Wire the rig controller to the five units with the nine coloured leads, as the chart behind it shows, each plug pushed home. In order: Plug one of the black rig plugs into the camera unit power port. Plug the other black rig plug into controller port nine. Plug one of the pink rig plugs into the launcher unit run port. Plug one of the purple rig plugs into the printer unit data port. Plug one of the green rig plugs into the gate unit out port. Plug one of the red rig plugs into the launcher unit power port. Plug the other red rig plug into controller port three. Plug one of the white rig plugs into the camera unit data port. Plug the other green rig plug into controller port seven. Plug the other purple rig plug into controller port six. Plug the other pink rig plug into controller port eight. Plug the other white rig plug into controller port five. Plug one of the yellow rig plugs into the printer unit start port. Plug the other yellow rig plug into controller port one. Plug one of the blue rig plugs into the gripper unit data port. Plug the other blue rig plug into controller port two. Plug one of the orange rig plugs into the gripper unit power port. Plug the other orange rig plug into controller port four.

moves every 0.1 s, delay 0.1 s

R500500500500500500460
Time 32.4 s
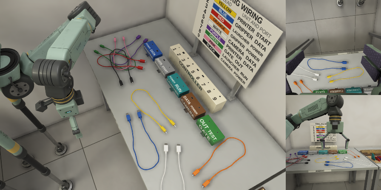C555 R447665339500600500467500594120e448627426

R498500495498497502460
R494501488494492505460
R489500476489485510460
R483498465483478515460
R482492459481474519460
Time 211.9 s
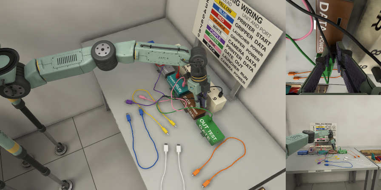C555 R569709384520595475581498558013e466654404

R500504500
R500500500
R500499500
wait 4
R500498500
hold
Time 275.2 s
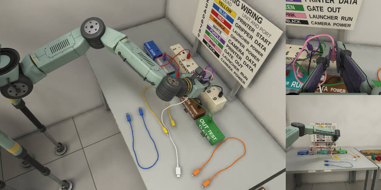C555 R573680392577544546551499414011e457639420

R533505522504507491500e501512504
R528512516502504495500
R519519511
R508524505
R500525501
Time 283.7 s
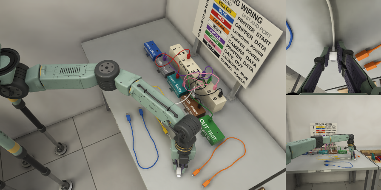C555 R540721316500598479600499496017e470663386

R500470500
R500471500
R500482499
hold
R500500500
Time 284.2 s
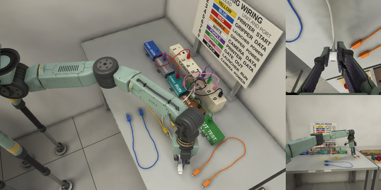C555 R540709316500598479600499496017e470657385

hold
R500499501501501500500
R503491500504506500500
R506482499508511499500
R509469497514519497500
R510461496517524496500
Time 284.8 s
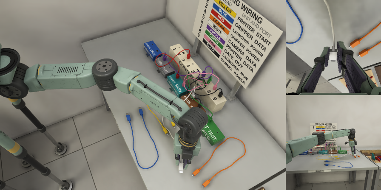C555 R541705316498599484599500489017e470655379

R509461496517523495500
R507468497514520494500
R507472499513518493500e478488444
R507469501513520492500e482486462
R509463501514523490500e491483486
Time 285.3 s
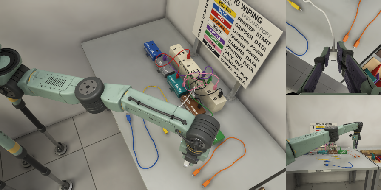C555 R545688315505599509588499453017e462645348

R512463505514524490500e501480518
R511467507511522490500e509477537
R511470508509520490500
R512467511509522488500
R513463513509526485500
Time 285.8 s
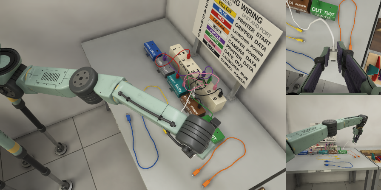C555 R550671318529593524563500423017e462635355

R514462516508528484500e500477562
R514461517506528483500e501488563
R512466514504524485500e502500552
R509474511503518488500e502506540
R505486506501510493500e501506523
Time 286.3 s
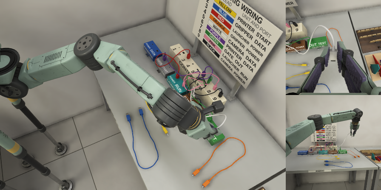C555 R557652325562577514522500402017e462627383

R503495502500504497500
hold
hold
hold
R490501511500496501500e501505510
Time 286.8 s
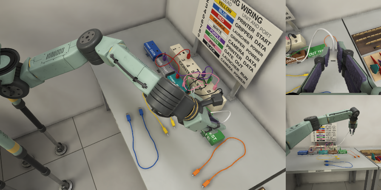C555 R558648326568573509513500401017e463628389

R480501523500492501500e500506521
R469501537500488502500e494501534
R462502545500485502500e490495538
R458502550500484503500e486493541
R458503552499483503500e484493540
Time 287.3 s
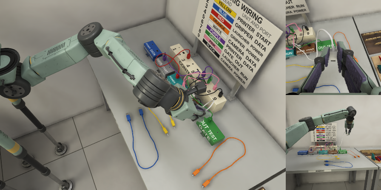C555 R547649339565574518527499404017e461629402

R461504555500484502500e482495541
R466505557501485500500e480497541
R473506560502487499500e477500542
R478508563502488497500e474503543
R484509564503490496500e472505543
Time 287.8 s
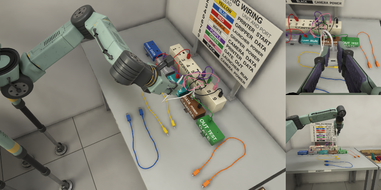C555 R529651367559573534550499414017e451627423

R488510564504492495500e471507541
R494512564505494494500e469508539
R501513563506495493500e469509535
R512514558507498491500
R524516553509501490500
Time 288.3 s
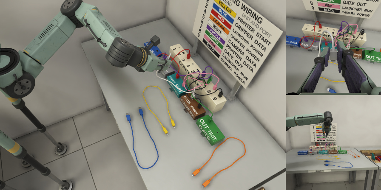C555 R524656399561564546561499421017e435631444

R536517542509504489500
R544518535509506488500
R546518528508508487500
R547519524507508487500e503523505
R545521520506508488500e506523502
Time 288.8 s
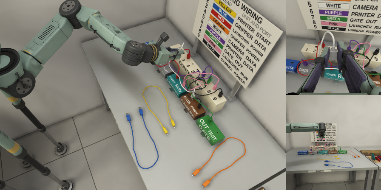C555 R542665421574544550556500417017e430641452

R543522515505507489500
R539523512504507491500
R537523510503506491500
R530519507502505493500
R522514504502504494500
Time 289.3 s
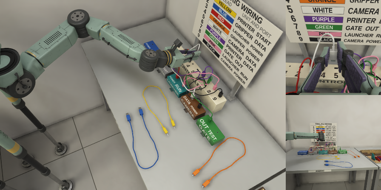C555 R563676430586526544546498411017e435653452

R512507502
hold
R501500499
hold
hold
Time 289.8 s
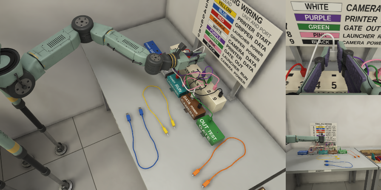C555 R569680431588521542543498410017e437658451

hold
hold
R500505500
R500511500
R501520499
R501524499
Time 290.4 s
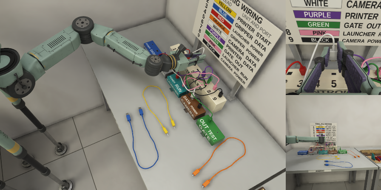C555 R569682431588521542543498410017e437659450

R500524498
R499520497499500500500
R499515497
R499510497
hold
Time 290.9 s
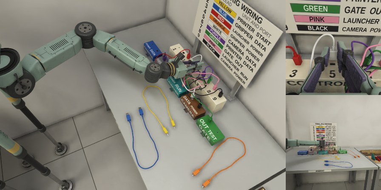C555 R569693430588521542543497410017e438666450

hold
hold
hold
hold
hold
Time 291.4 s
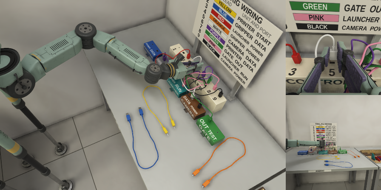C555 R569693429588521542543497410017e438667450

hold
hold
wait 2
R499502501
R499504502
R499507501
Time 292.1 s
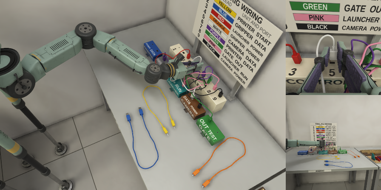C555 R569693430588521542543497410017e438667450

R500509500
R500510500
R500511500
R500514500e501502499
R500516500
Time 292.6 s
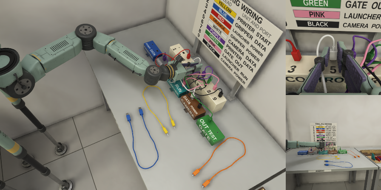C555 R568696430589520542543497410017e437669450

hold
hold
R500505500
R500500500
R500499500
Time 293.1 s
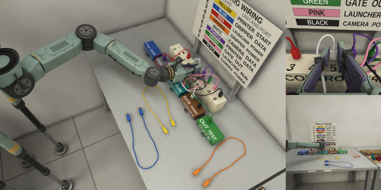C555 R568697430589519542543497410017e438669450

R500499500
hold
hold
R500499500500500500513
R500500500
hold
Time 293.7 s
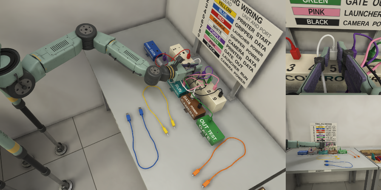C555 R568697430588521542543497410017e438668450

R498501499
R492500497
R485496493499500503500
R481485491495500513500
R479474490490500523526
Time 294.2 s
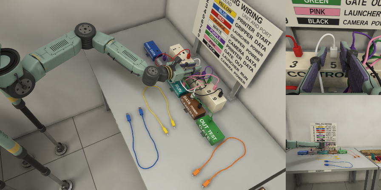C555 R565697429588523541543497410030e436667451

R481467491487499530500e502452495
R485467490485498534500
R491470488484496534500
R495471486483492533500
R496475480482488530500
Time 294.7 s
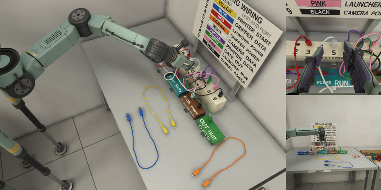C555 R557682424564569534547500412050e439646447

R494480474481484528500
R489486462481479524500
R485491452482474520500
R482496446485471515500
R479500443485470512500e515499467
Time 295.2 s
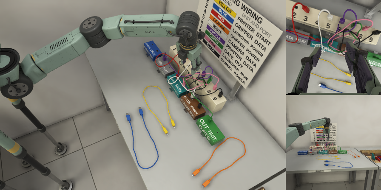C555 R553673408517597516572499430056e458639419

R478502443485470509500e507503485
R478505443483470508500e503508498
R480516448484469506500
R482529456485467504500
R486544470489469501500
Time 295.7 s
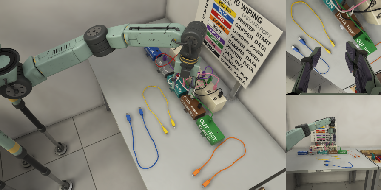C555 R542675379499600491597499477056e462642412

R491554483493473500500e491537531
R495560492496479500500e491534525
R498556496497485500500
R499546499498490500500
R499532499499495499500
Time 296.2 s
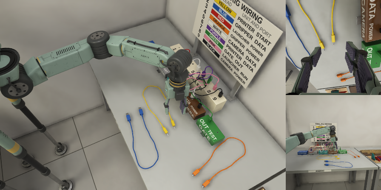C555 R538701370504598481598500520056e458660425

R499517500500498499500
hold
hold
hold
hold
R501507501500500500476
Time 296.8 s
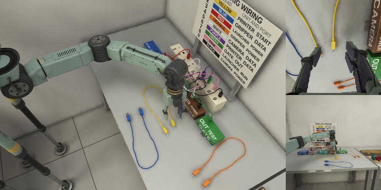C555 R537710370506598480597499525056e457665427

R501515501500499500500
R501523501
R501524500e499510501
R500520501e498507502
R500513501
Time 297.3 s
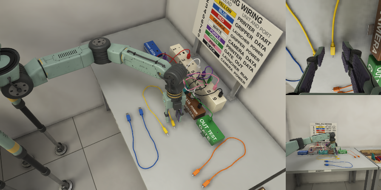C555 R538718370506598480597500526036e457669427

hold
hold
R500503500
R500503500500500501468
hold
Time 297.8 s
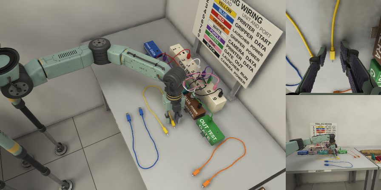C555 R538721370506598480597499526032e456670428

hold
R498503499
hold
hold
hold
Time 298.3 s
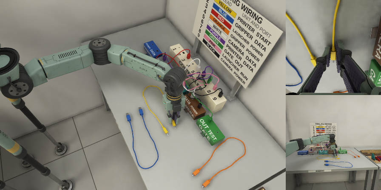C555 R538721370506598481597499526011e457670427

hold
R499500500
R499490500
R500478500
R500469499
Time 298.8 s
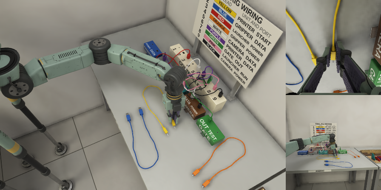C555 R538718370505598480597500526011e457670427

R500471499
R500482500
hold
R500499500
hold
hold
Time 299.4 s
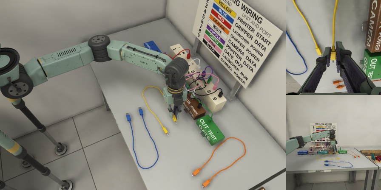C555 R538709370505598480597500526011e457665427

hold
R497488503503503500500
R492474507506508501500e500477499
R486457513510513502500e499465498
R482450519514517502500e498461497
R480451528517520502500e492456501
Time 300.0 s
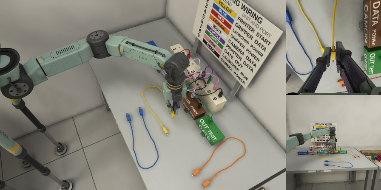C555 R535699373503599488599499516011e457657427

R477457537519521501500e485453508
R475468546519522499500e478462519
R474478551520522498500e472472527
R476484554520522496500e467479532
R478486554520523495500e462482534
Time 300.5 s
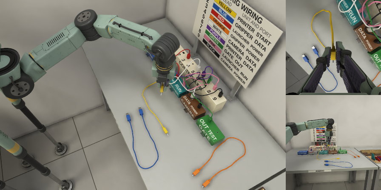C555 R523680392505598518598499479011e448638433

R484488555520525492500e458485534
R492492553521525490500e458495534
R502496549521526487500e459503533
R510498544519525485500e458506531
R515500542518525482500
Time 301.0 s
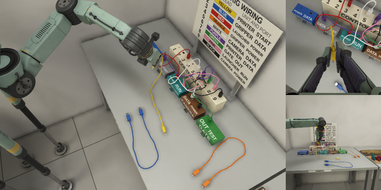C555 R517675419534583544579499439011e428633451

R516501540516525481500
R514502532512521483500
R510501524508516487500
R506501513504509492500
hold
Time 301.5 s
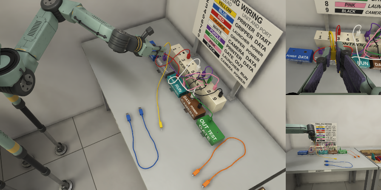C555 R524675437571557541550500413011e406640464

hold
hold
hold
R490505506498505506500
R479510512495511512500
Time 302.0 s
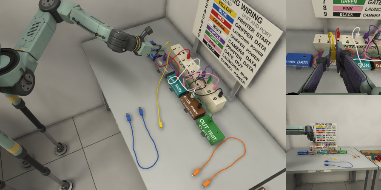C555 R524675438574554540547500412011e404642465

R468517519493517516500
R466524519493519517500
R475535514497516509500
R488543506500510498500e474531508
R501545500503503486500e483547507
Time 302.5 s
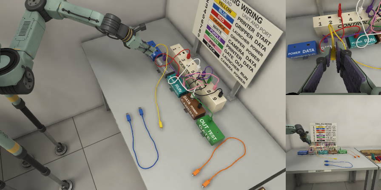C555 R511685445568572517524500403011e386645469

R510537497505498479500
R515525495505496478500
R515512496504495481500
R510504497503496488500
R504501499
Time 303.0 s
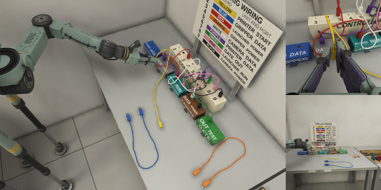C555 R516701444585547522525500403011e382673470

hold
hold
R506500503500500497500
R512500505501499494500
R519501508503498491500
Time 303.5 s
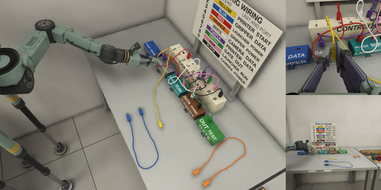C555 R517701445587542525527500404011e383678470

R522501509504497489500
R523502509503496489500
R522503506503495491500
R520503502502494493500
R519503498502494495500
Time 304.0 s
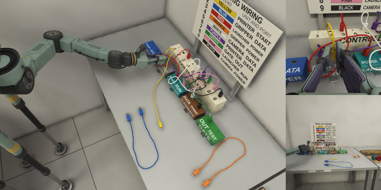C555 R528702449591526531532500405011e389691466

R515503493501494497500
R510503489501494498500
R507502488501495498500
R505501491
R503501495500498499500
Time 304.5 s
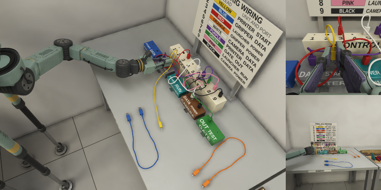C555 R535704445589520541542500409011e400699461

R501501498500499500500
hold
hold
R499501501498500500500
R498503502497500501500
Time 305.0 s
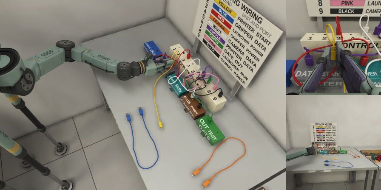C555 R536704444588520542543500410011e402700460

R499506502
R500508501
R500510500
R499510500
R500512500
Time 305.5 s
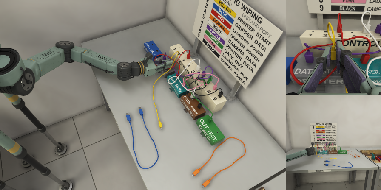C555 R535706444588521542543498410011e401701460

R500513500
R500515500
R500517500499500502500
R500514500
R500512500
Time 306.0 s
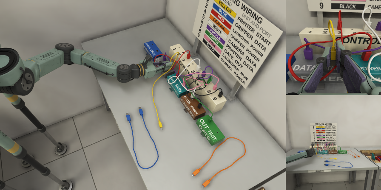C555 R535709444589519542543498410011e400704459

R500506500
R500500500
R500499500
R500499500
hold
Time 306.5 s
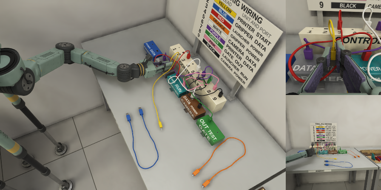C555 R535709444588521542543498410011e400703459

hold
R500500500500500500513
hold
R500501500
R499501499
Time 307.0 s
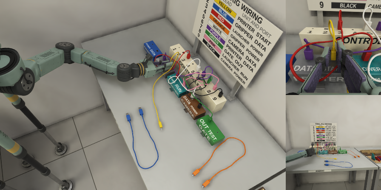C555 R535708445588521542543498410018e400702459

R492500496
R485496493499500503500
R481483492495500512500
R480470491490500523500e512450517
R482461490487500530500
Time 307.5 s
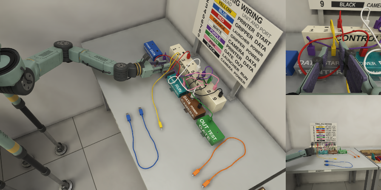C555 R530706442587528541543498410024e399699461

R486461490486499532532
R492459490485497533500
R497458488483494533500
R502459483482491532500
R504462477481488530500e558444466
